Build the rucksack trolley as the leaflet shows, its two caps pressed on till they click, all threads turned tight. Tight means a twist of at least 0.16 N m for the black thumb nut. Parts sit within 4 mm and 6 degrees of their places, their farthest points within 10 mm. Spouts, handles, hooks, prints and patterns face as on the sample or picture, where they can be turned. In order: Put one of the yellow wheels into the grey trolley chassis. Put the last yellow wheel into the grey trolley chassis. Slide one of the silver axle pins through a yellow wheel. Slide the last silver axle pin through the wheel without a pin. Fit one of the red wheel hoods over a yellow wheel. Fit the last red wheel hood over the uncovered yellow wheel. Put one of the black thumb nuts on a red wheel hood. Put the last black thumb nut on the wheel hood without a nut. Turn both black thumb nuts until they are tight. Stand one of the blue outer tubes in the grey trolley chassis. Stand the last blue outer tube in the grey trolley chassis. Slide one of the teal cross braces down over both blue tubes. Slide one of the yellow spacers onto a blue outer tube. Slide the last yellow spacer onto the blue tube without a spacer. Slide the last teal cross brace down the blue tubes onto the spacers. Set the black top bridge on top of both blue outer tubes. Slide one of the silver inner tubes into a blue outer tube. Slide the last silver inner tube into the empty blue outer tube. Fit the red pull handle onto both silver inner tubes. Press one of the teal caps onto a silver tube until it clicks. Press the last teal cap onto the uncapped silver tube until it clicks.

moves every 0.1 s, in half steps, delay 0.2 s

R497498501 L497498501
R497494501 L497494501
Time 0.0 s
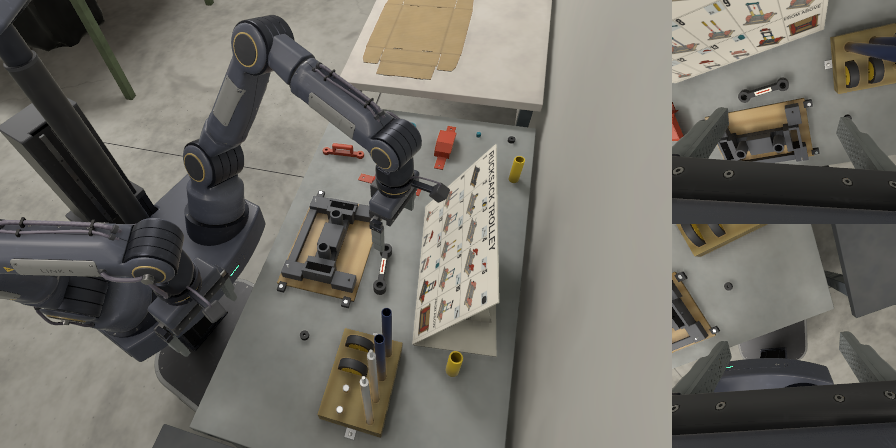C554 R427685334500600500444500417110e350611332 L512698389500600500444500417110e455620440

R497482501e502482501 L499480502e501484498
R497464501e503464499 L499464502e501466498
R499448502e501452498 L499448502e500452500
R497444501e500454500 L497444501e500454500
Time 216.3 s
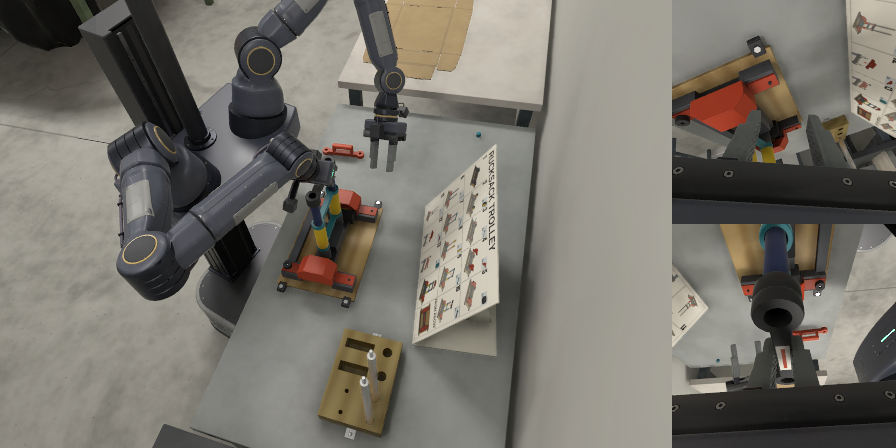C554 R472708434515586548405500530014e409659349 L509738467486579440575469442046e499627543

R497500501
hold
hold
hold
R497500501500500500514
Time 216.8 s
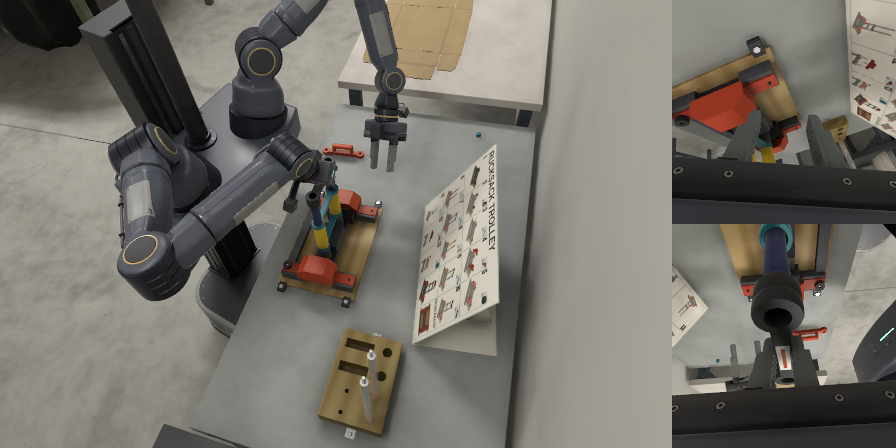C554 R472708434515586548405500530014e409659349 L509738467486579440575469442046e499627543

hold
hold
hold
hold
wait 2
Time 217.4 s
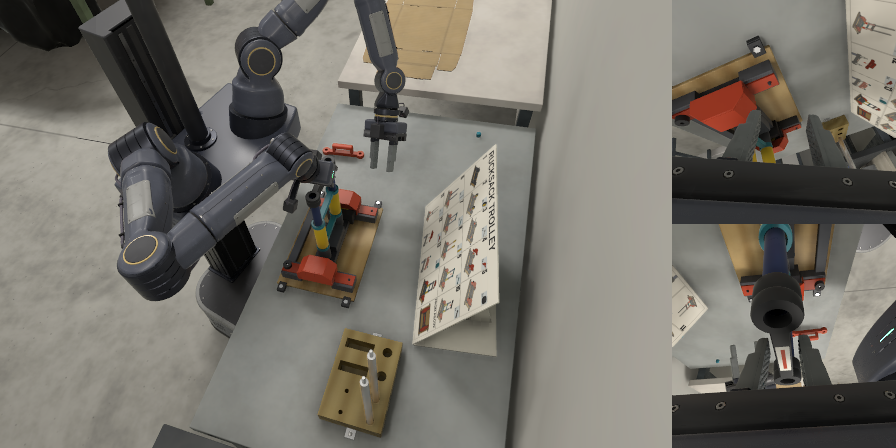C554 R472708434515586548405500530028e409659349 L509738467486579440575469442046e499627543

hold
R493478487500500500505
R490458475
R495452457495498497500
R501460445488494496500e478484495
R509468421480490494500
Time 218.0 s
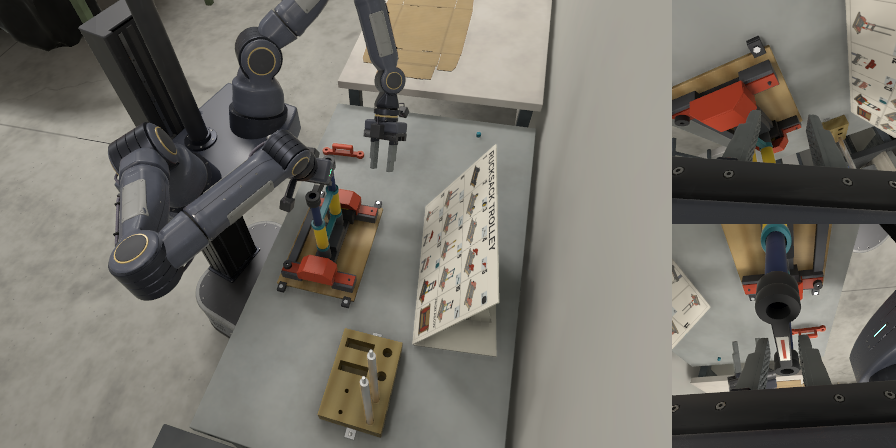C554 R471702429515587547404501529028e405656348 L509738467486579440575469442046e499627543

R515472400472486493500
R517478392466482492500
R517480396463482493500
R517484401463482493500
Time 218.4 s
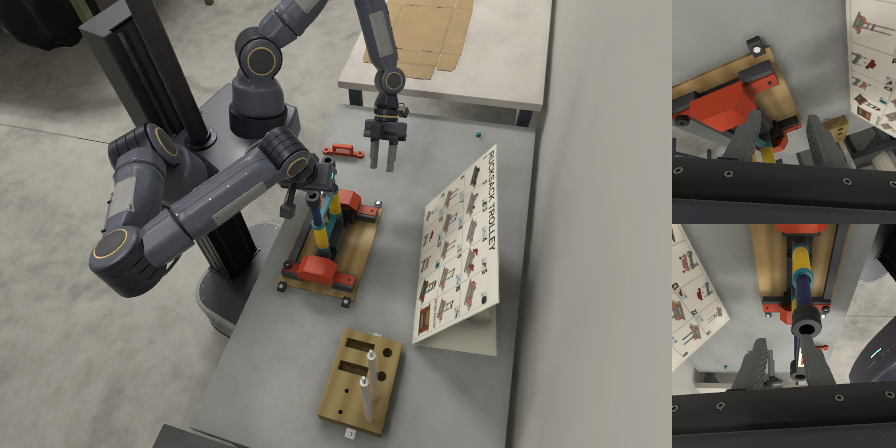C554 R474696410516593533402510519033e400651348 L509738467486579440575469442046e499627543

R518484404465482493500
R519486406465480493500
R518486408464480495500e500484504
R519486411464480495500
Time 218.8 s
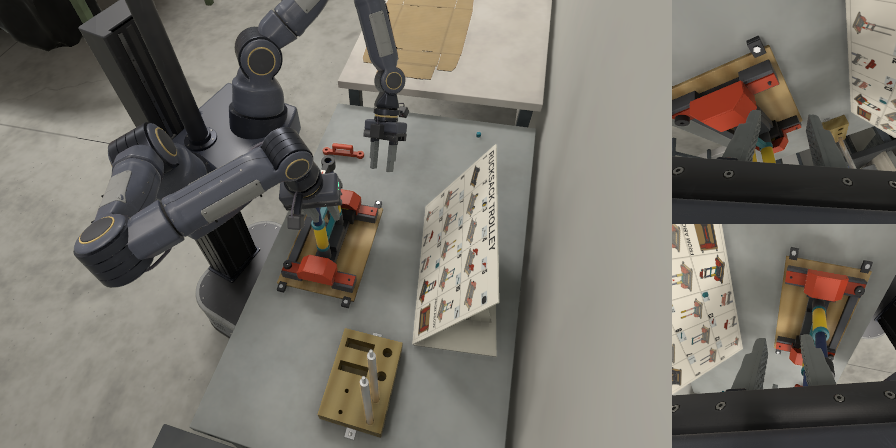C554 R478693390517598512402517503033e398645349 L509738467486579440575469442046e499627543

R520486409464482495500
R519490411465482498500
R520492409465482498500
R522494408464480500500
